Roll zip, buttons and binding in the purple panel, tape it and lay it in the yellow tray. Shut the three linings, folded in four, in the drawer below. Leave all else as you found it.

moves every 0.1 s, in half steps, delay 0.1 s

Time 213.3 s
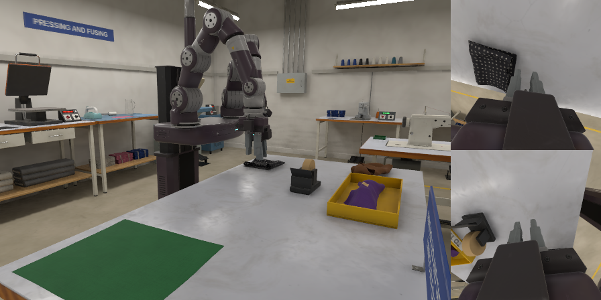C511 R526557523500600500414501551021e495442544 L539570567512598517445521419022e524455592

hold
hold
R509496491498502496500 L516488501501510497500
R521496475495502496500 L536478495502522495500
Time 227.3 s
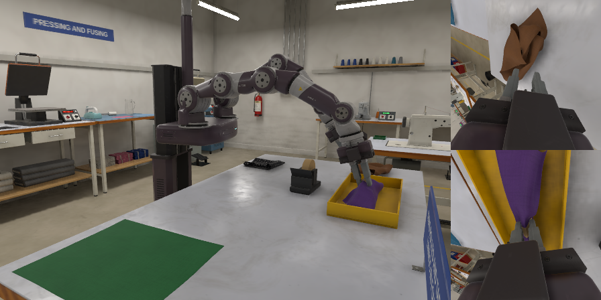C511 R609572481529594483419534548016e536492524 L634566571550581469431559542030e561472616

hold
R497496503500500500492
R497496503500500500492
R497498503500500500494
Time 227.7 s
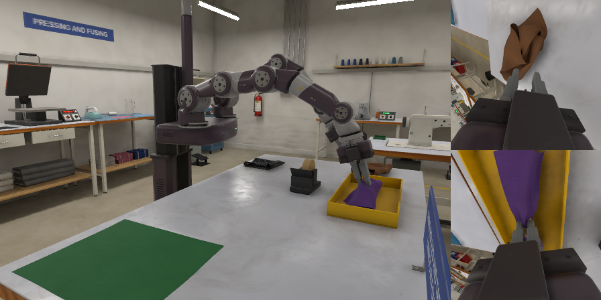C511 R609572481530594483419534548011e536491524 L634566571550581469431559542030e561472616

R497498503500500500494
R497498503500500500495
hold
hold
hold
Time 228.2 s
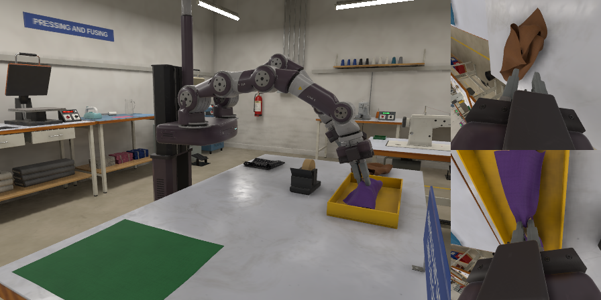C511 R609572481530594483419534548011e536491524 L634566571550581469431559542030e561472616

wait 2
R499488502
R499478502
R499474502
R499474502
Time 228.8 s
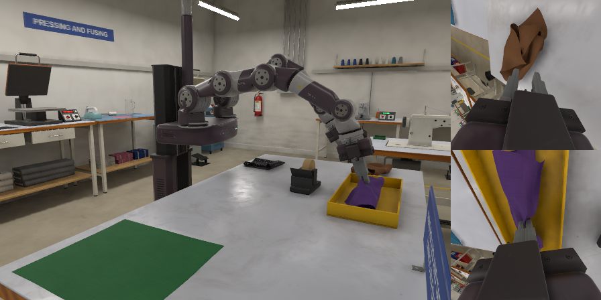C511 R609569481529594483419534548003e536490524 L634566571550581469431559542030e561472616

R498472501
R498474501
R497484503
hold
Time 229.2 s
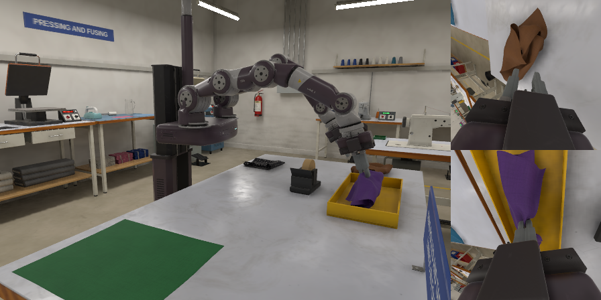C511 R609565481529594483419534548004e535487524 L634566571550581469431559542030e561472616

R499496502
hold
hold
hold
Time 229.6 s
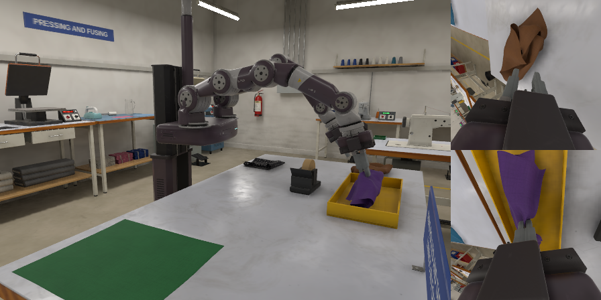C511 R609564481529594483419534548004e535487524 L634566571550581469431559542030e561472616

R497498503
R500506500498500499500
R504514499496500495500
R504518499496500493500
R506520498496500493500
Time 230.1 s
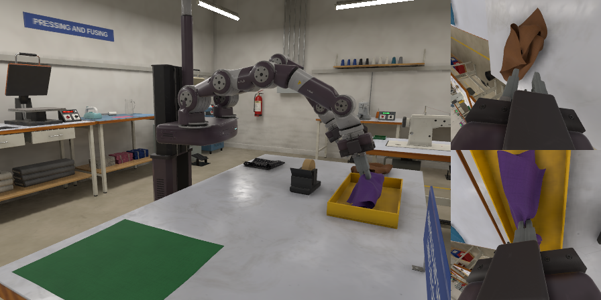C511 R609567481531593482420536548004e535487524 L634566571550581469431559542030e561472616

R508520498496500493500
R509518495496500493500
R510514493496500493500
R511510495496500495500
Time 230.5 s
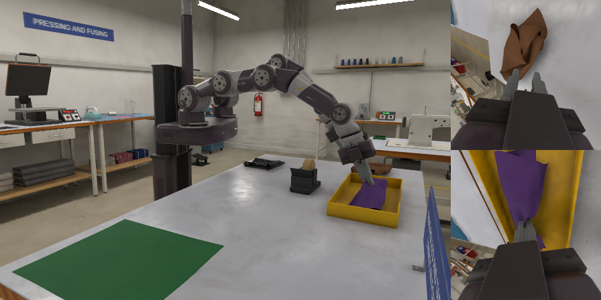C511 R612572479536591479422541547003e536490524 L634566571550581469431559542030e561472616

R506506498
hold
hold
hold
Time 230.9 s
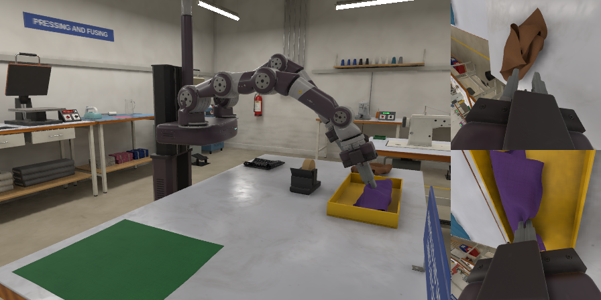C511 R613573479538590478423544546003e536493524 L634566571550581469431559542030e561472616

hold
hold
hold
R498496501500500500533
R498490501499500498500
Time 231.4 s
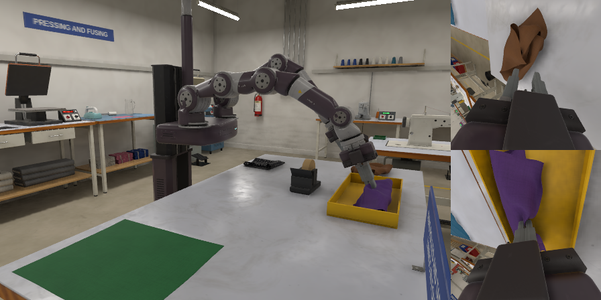C511 R613573479538590478423544546006e536493524 L634566571550581469431559542030e561472616

R491476507496500493500
R479466514490500486500
R468470520489500482500
R465480523488500480500
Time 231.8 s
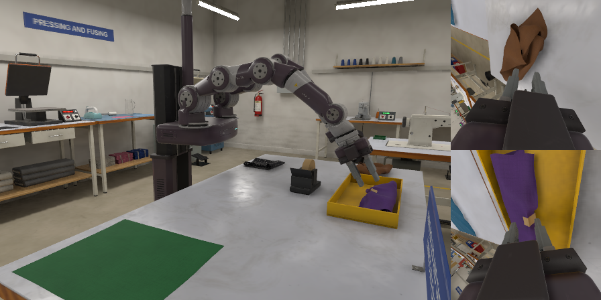C511 R610568480544586474426551544036e534484525 L634566571550581469431559542030e561472616

R465488523489500482500
R467490522491500484500
R479492514495500491500
hold
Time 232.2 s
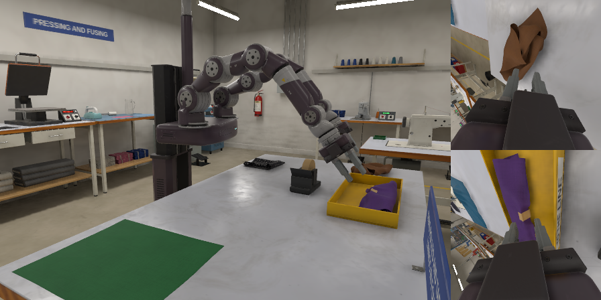C511 R603566485555577468434564540036e529473529 L634566571550581469431559542030e561472616

R498498501500500500500
hold
hold
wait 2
R512502492500500500464
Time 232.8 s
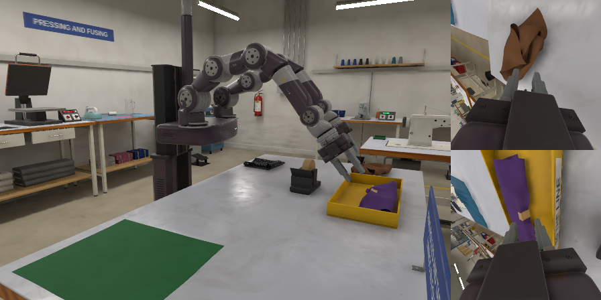C511 R603566485555577468434564540036e528473529 L634566571550581469431559542030e561472616

R527506484
R534508480
R535508477501500502500
R535508477
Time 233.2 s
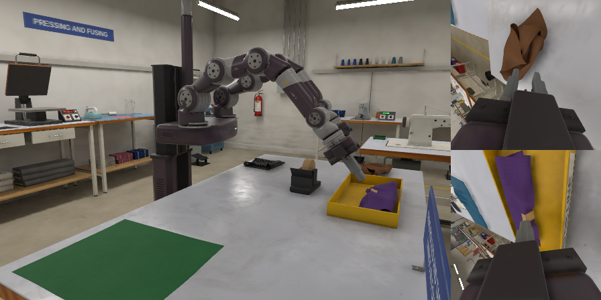C511 R608567482555577468434563540000e531478527 L634566571550581469431559542030e561472616

R538510479
R534514480500500500500
R527522484501500502500
R516530491
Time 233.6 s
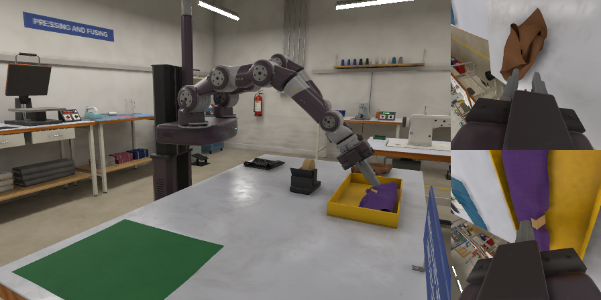C511 R617570477553578468433562540000e535488525 L634566571550581469431559542030e561472616

R508532498500500500500
R502518499
R497506503
hold
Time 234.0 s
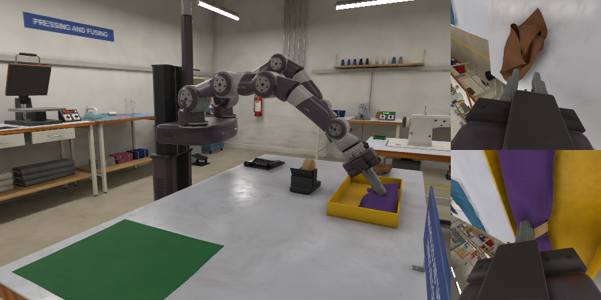C511 R620576475553579468432562540000e537496524 L634566571550581469431559542030e561472616

hold
R493492504
R490478507501498502500
R492466509497490503500
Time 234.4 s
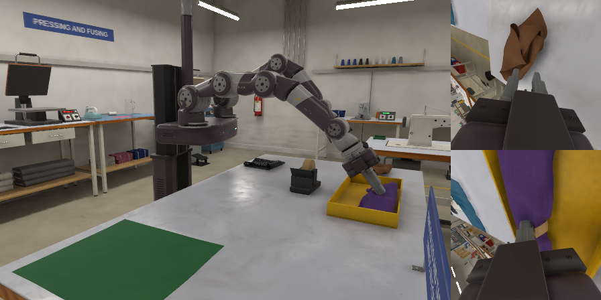C511 R619575475553579468432562540000e536495524 L634566571550581469431559542030e561472616

R493462510493480504500
R492464517490476507500
R495470524490474507500
R497478532490474507500
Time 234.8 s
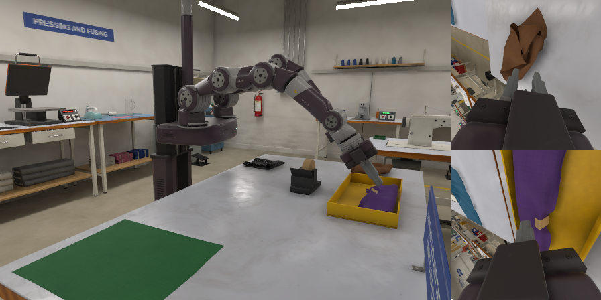C511 R618568477554579471426561528000e535487525 L634566571550581469431559542030e561472616

R500482535488474508500
R501486539488474508500
R501486541490472507536
R502488543488470508500
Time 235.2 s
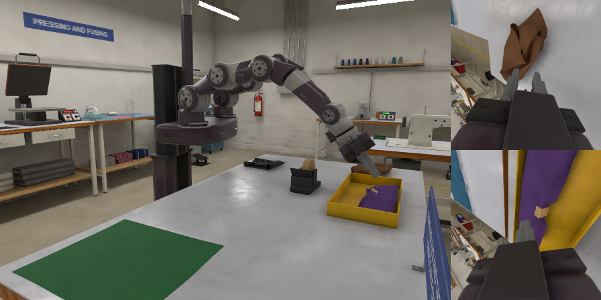C511 R618565484555580475419558508000e534482528 L634566571550581469431559542030e561472616

R501492546488470510500
R503492547488470510500
R502492545488470508500
R501492548488470508500
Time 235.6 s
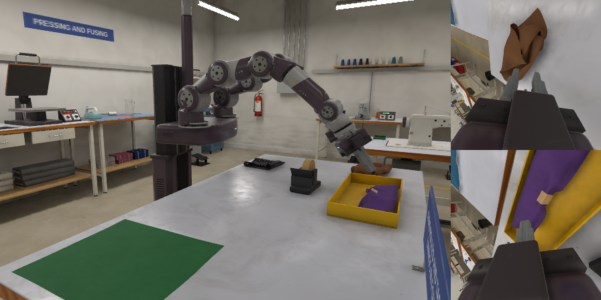C511 R619563494555581479416552483000e534479532 L634566571550581469431559542030e561472616

R501492548486470508500
R503492547486468508500
R503498547488468510500
R505500546488468510500
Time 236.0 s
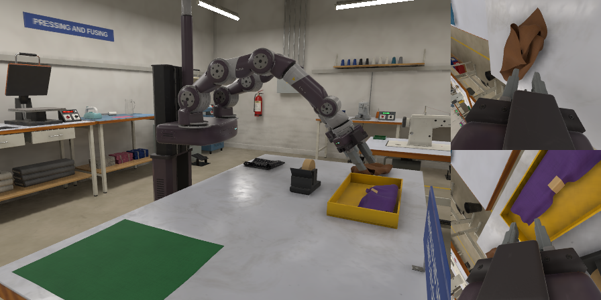C511 R619562504554582483420544459036e534476536 L634566571550581469431559542030e561472616

R507502548486468508500
R509504545486470508500
R508506543488470510500
R510506543488470508500
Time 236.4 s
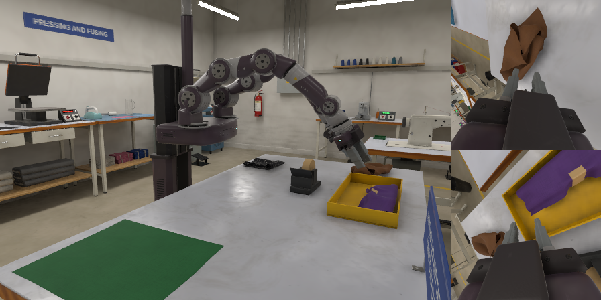C511 R621563514552585487430533437036e536476541 L634566571550581469431559542030e561472616

R510508541488470508500
R509510539488472508500
R509510539488472508500
R511508538490472507500
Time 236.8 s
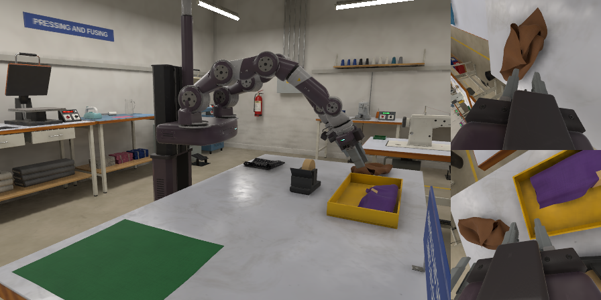C511 R624565523548587490444522420036e538478544 L634566571550581469431559542030e561472616

R508508535490474507500
R508506535489476505500
R506508536490476507500
R507508533490474507500
